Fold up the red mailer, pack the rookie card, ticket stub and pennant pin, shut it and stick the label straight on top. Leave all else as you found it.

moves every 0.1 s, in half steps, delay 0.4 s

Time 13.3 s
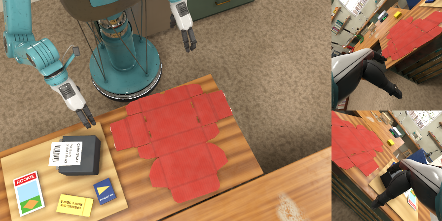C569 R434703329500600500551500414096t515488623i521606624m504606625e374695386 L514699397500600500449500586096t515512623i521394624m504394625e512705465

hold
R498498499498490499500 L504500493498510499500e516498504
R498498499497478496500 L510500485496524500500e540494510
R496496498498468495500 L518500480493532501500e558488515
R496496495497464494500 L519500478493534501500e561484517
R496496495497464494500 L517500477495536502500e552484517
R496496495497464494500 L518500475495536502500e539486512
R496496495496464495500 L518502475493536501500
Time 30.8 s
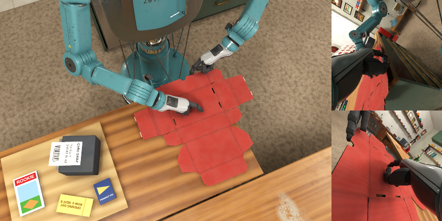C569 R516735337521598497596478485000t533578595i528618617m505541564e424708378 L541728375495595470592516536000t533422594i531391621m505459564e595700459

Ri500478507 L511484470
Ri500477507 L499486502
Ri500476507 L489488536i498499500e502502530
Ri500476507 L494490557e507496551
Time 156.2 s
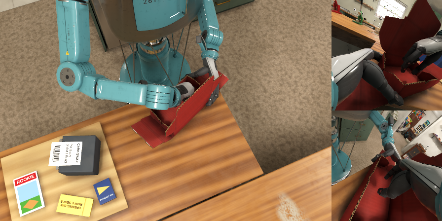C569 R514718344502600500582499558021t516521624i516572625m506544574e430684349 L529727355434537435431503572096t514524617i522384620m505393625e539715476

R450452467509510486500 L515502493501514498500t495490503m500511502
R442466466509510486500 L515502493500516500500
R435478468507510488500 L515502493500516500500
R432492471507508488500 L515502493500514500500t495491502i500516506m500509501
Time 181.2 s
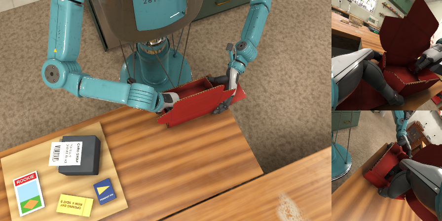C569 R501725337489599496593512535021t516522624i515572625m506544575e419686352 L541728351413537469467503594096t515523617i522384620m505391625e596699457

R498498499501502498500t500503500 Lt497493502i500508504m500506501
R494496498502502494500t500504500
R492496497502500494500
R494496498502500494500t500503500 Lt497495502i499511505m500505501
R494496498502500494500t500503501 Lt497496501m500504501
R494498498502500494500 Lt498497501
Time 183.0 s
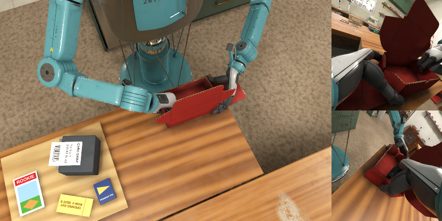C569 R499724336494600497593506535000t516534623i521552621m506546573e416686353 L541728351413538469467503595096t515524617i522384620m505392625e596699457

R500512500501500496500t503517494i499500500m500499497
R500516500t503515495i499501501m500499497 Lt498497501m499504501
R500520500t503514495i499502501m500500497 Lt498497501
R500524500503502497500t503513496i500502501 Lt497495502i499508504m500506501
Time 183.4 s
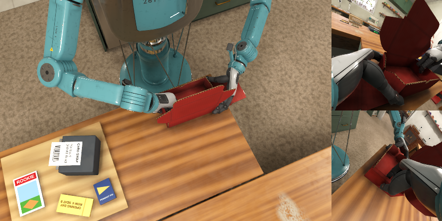C569 R499724336494600498593506535001t515535623i518554622m506549572e416686353 L541728351413538469467503594096t515523617i522383619m505392625e596699457

R500528500i500501500 Lt497494502m500507501
R500528500t501512496i501497498 Lm500506501
R500528500t500512496m500498500 Lt498495502m500505501
R499522502503500499500i500497499 Lt498496501m500504501
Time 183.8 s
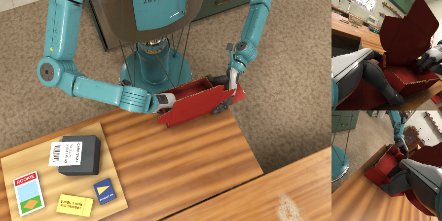C569 R499725336496600497593505535004t516535623i516557623m506551569e415686354 L541728351413538469468503595096t515523617i522385620m505391625e596699456

Ri500500501 Lt498497501m500503501
Lt499497500
Lt499498500m499503500
Ri500499499
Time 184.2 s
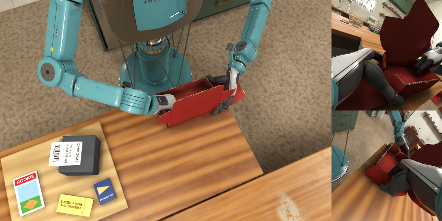C569 R499727336496600498594504535005t516534624i517555622m506551568e415687354 L541728351413537469467503594096t515524617i522383619m505392625e596699457

Lt497497501
Lt497495502i499511505m500504501
R497516501 Lm500505501
R497520501t501512497
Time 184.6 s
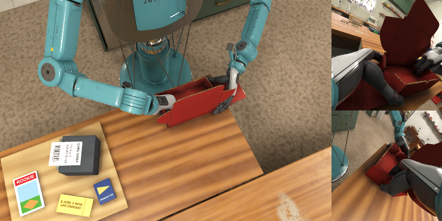C569 R499727336496600498594504535005t516534624i517556623m506551567e415687354 L541728351413538468467503594096t516524617i522383619m505392625e596699457

R497522501 Lt497496501i500510504m500504500
R497522501 Lt498497500
Lt498498500m500503500
R497516501i500500501m500497500
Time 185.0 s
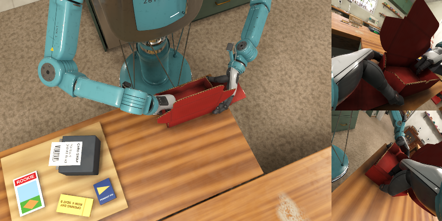C569 R499728336496600498594504535005t516533624i517556622m506551567e415687354 L541728351413538468467503594096t515523617i522383619m505392625e596699457

Lt497497501i499511505
Lt497495502i499512505m500504501
Rt500512496i500499499
Lt497496501
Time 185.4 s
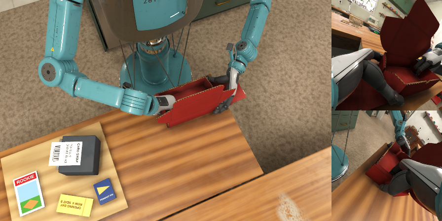C569 R499728336496600498594504535005t516533624i517556623m506551567e416687355 L541728351413537468467503594096t516524617i522382619m505392625e596699457

Li499510505m500503501
Lt498497501
R501500498500500500500 Lt498498500
hold
Lm499503500
hold
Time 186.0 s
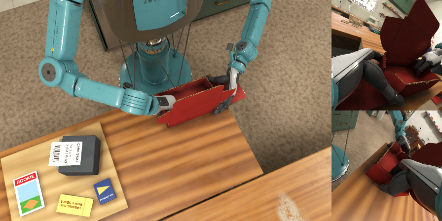C569 R499729336496600498594505535005t516533624i517555622m506551567e416688354 L541728351413537468467503594096t516523617i522383619m505392625e596699457

Li499509504
Lt499499500i500504502m500501500
Lt500501500i501500500m501500500
Lt498501500i500499500m500499500
Lt498501499i500499499m500498499
Lt499501499i499499499
Lt499501499
R499502502t500511497 Lt500501499
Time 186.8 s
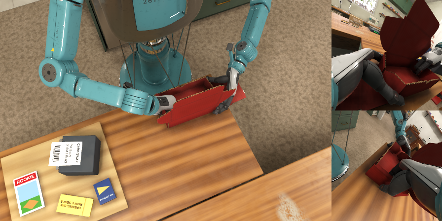C569 R499728336495600497593506535005t516533624i517556622m506550568e416687354 L541728351413538468467503594096t517525616i523382618m505391625e596699457

R499500504 Lt501501499
R501496504502500501500
R501488503501500503500t500509497 Lt501500500
R504482499499502504500t500508498i499500500
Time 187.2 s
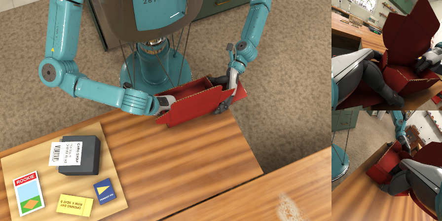C569 R499728336495600497593505535004t516534624i517556622m506550568e416687354 L541728351413538469467503594096t515526615i522380617m505389624e596699457

R504480499t500507498i500501500
R502484501499500502500t500507498 Lt499499500
Rt500507498i500502501
Ri499502501
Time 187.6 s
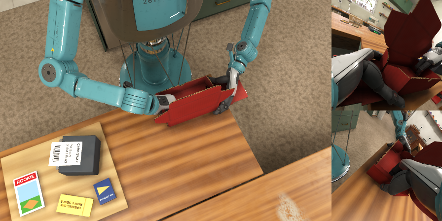C569 R499727336494600498593507535003t516535624i517556622m506550568e416687353 L541728351413538469467503594096t517527614i522380617m505389624e596699457

Rt500508498
hold
Rt500507498i500501500 Li500501501
Rt500506498i500502500 Lt499501500
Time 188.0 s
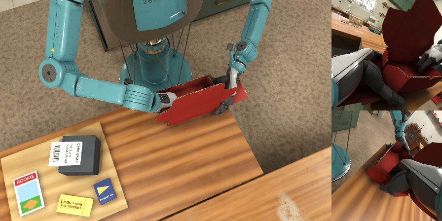C569 R499724336492600497593509535005t516534624i517558623m506550568e417686353 L541728351413538468467503594096t516526615i522380617m505389624e596699457

Rt500505499i500503501m500498499
R500498500
Rt500508498i500499500 Li501503501
hold
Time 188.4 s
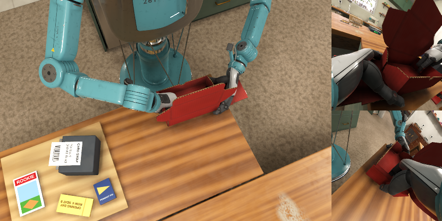C569 R499725336492600497593509535006t516533624i516559623m506550568e417686353 L541728351413538468467503594096t516526615i522379617m505389624e596699457

hold
Rt501507498i500501500 Lt501500500
Li499499499
R500500500t501513496i501495498m500498499 Li499498499
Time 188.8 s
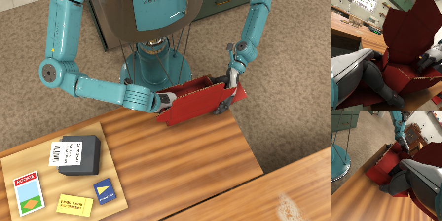C569 R499724336492600497593509535008t515532625i516561624m506549568e417686353 L541728351413538468467503594096t515527615i523381618m505389624e596699457

R498502499501500496500t502523491i502484494
R496504499502500494500t503531486i503477490 Lt499496503i499505502m499496497
R496502499502500494500t504531486i503484493 Lt499495503
R499500497502500494500t503533485i501485493 Lt498494503
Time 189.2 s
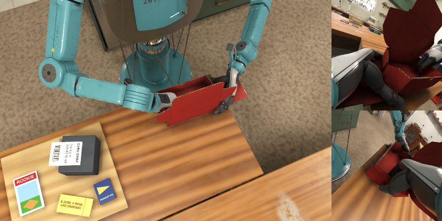C569 R499724336492600497593509535007t515532625i516561624m506549568e417686353 L541728351413538469467503594096t516527615i523382618m505389624e596699457

Rt502533485m500499498 Lt498497501i500505502m499505502
Lt498496501i500506503m500507503
Li500507503
Lm500504501
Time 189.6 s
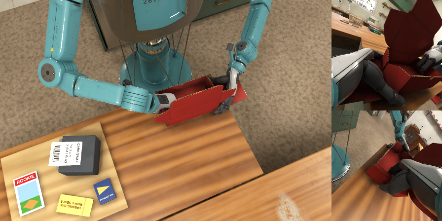C569 R499725336494600497593506535001t517534624i522552622m506549568e416686353 L541728351413538469467503594096t517523617i521385619m504385621e596699457

Lt499499500i499505502
Lt499500500m500501500
Lt499501500i500503502m500500501
Rt502532485i497484492 Lt499501499m500499500
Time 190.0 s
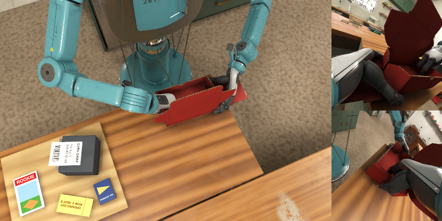C569 R499725336494600498593506535001t518535624i523553622m506549568e416686353 L541728351413538468467503594096t517521618i521386620m504392624e596699457

Lt499501499
Lt499501499
R502498501t504532485i502486493 Li499504501
hold
Rt505530486i503488494 Li499503501
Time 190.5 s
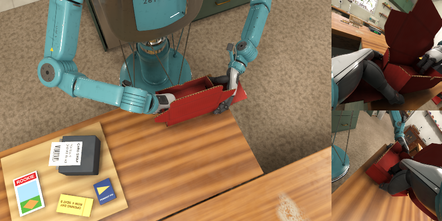C569 R498725336494600498593506535001t517535624i517553622m506549568e416686353 L541728351413538468467503594096t516523617i522385620m504391624e596699457

R500504500t504525490i501493497
R500510500499502496500t504522491i501495498 Lt500499500
R500514500502502494500t503520493i499497499
R502512501t503518493i500498499
R502510501t503517494i500499500
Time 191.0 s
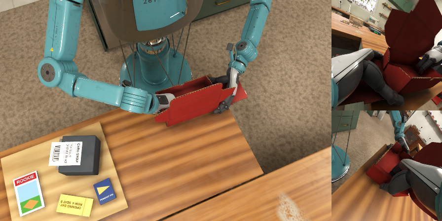C569 R499725336494600498593506536001t517535624i518553622m506549567e416686353 L541728351413538468467503594096t516524616i521386619m504391624e596699457

R502508501t503516495
R500508500t502515495i499500500
R500510500501500498500
hold
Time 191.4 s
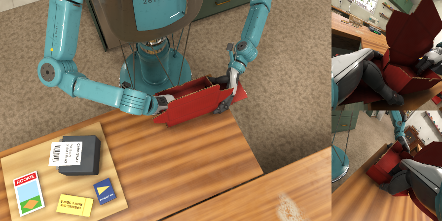C569 R499728336496600499594504535001t517535624i517554622m506549567e415687355 L541728351413538468467503594096t516523616i521386619m504391624e596699457

R499510502t501514495
Ri500501500
hold
hold
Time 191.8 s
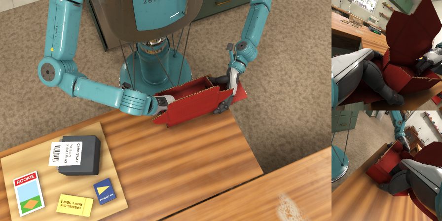C569 R499728336497600498594504535003t517535624i517555623m506549566e415687355 L541728351413538468467503594096t516523616i520386619m504391624e596699457

hold
R504506501501500503500t501508498m500499500
R506504502498500506500t500501500m500500501
R507502505497500508500t500499500i500501500
R507500505497502508500t500499500i500502500
Rt500500499i500502500 L498498499
R502500501501500503500t500500499i500503500m500500499
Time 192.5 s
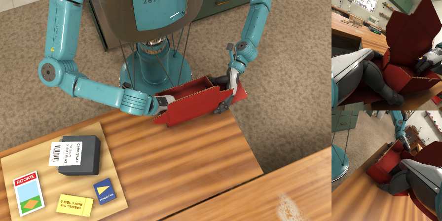C569 R499728336494600497593506535004t518534624i517556623m506549567e416687354 L541728351413538468467503594096t516523616i520386619m504391624e596699457

Rt499493499i499512502m500498502 L496498499
Rt498492499i498516502m500496504 L494500498
Rt498493499i499517502m500497504 L492500497
Rt498497500i498514501
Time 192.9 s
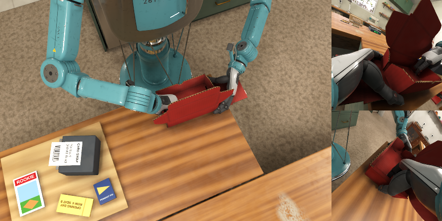C569 R500728336491600496593510534010t517529625i517558623m506549567e418687353 L541728351413538468467503594096t516523616i520386619m504391624e596699457

R497504501t499500500i499511501m500499501 L494498498
Rt500502501i499509501m500499501 L496500499
Ri499508501m500499502
Ri499504501m500498504
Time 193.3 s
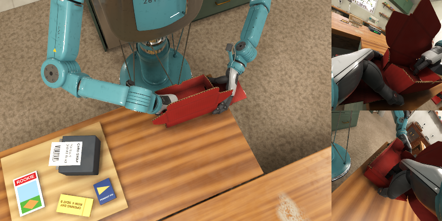C569 R500728336491600496593510535024t515520624i515574625m506546571e418687353 L540728351413538468467503594096t516523616i520385619m504391624e595700456

Rt500502499i500500501m500498503
Rt501507498i501494499m500499500 Lt501499501i502504502
Rt501512497i501489498m500500497 Lt501495503i502506503m500502501
Rt501514497i501488497 Lt502491504i501509504m500504501
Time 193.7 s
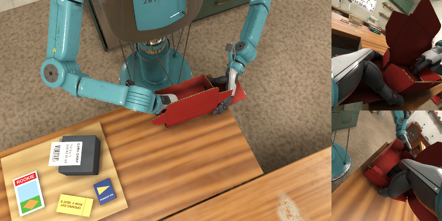C569 R500727336491600496593510535023t515522625i515576625m506545573e418687353 L540728351413538469467503594096t516523616i520385619m504391624e595700456

Ri501491498m500500497 Lt502489504i500511504m500505501
Rt501512498i501494499m500500497
Rt501511498i501495499m500500497
Rt501510499i500497500m500500497
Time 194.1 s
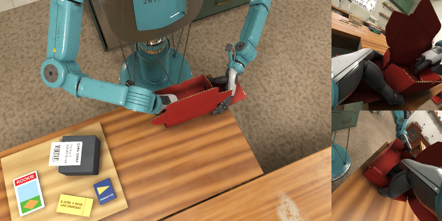C569 R500728336491600496593510535017t515524624i516568624m506544572e418687353 L540728351413538469467503594096t516522618i521386620m504392624e595700456

Rt501508499i500499500m500500497
Rt501506499i500500501m500500497
R502500501500500500500t501504499i500502500m500500497
R502494501499500502500t500503500i499503501m500500499
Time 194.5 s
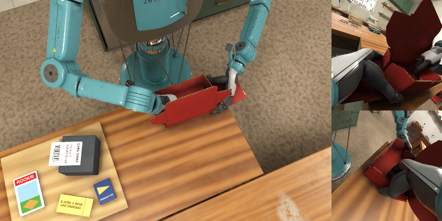C569 R499728336490599496593510534016t515524624i516568624m506544568e418687353 L540728351413538469468503595096t516520618i521386620m504392624e596700456

R501490503t500503500i499503501m500500502
R501486503499500504500t500503500m500500504 Lt501494502i500510504m499505501
R501486503t500503500i500501500m500500504
R502488501499500504500i500501500m500500503 Lt500495502i500509504
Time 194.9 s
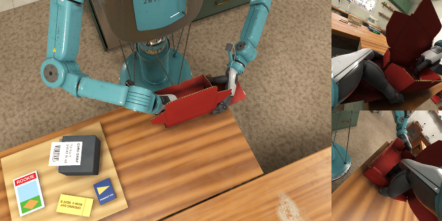C569 R499727336490599496593511534019t515523624i516570625m506544565e418687353 L540728351413538469468503595096t517519619i521386620m504392624e596700456

R502492501m500500503 Lt499496501m500503501
Rt501503499i500501500 Li500508503
Rm500500503 Lt499498500i500507503m501501501
Lt499499499i500506502m501501500
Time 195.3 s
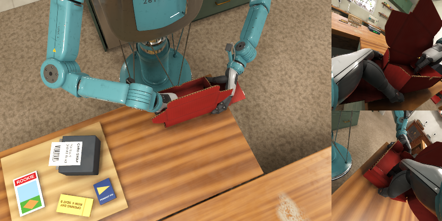C569 R499725336488599495593513534021t514522625i515572625m506544569e419685352 L539728351413538469468503595096t518520619i521386620m503393624e595700456

Rt500501500i500498500m500500504 Lt499498500m501502500
Lt499496501i500507503
Rt500502500m500500503 Lt499494503i500509504m500504501
Rm500500503 Lt499492503i500510504
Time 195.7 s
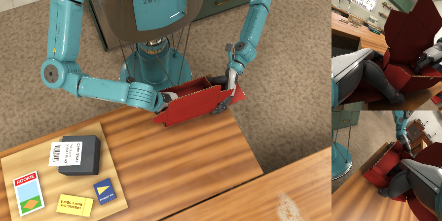C569 R499724336487599495593514534022t515521625i515573625m506544571e419685352 L540728351413537469467503594096t517521618i521386620m503392625e595700456

R494498498t500503499m500500502
R489498496 Lt500495501i500508503m500502500
Rt500503499 Lt499497500i500507502
R494500498 Lt498498500
Rm500500499 Li500508503
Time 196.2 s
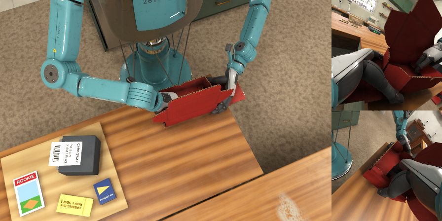C569 R499724336487599495593514534022t515521625i515572626m506543575e419685352 L540728351413537468467503594096t517520619i521386620m503393625e595700456

R500500500i500497500 L500500500t498494502i499508503m500503501
Ri500496499
Rm500499499
Li500508503
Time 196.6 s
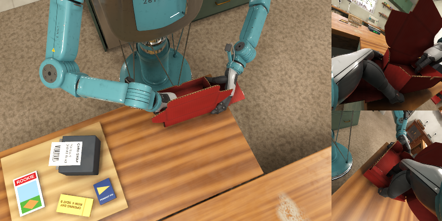C569 R498724336487599495593514534021t515523624i515573626m506544576e418685352 L539728350413537469467503594096t518520618i522387620m503394624e595700456

hold
Ri500497500
R496498499 Lt498493502i499509503
R493498495i500496500
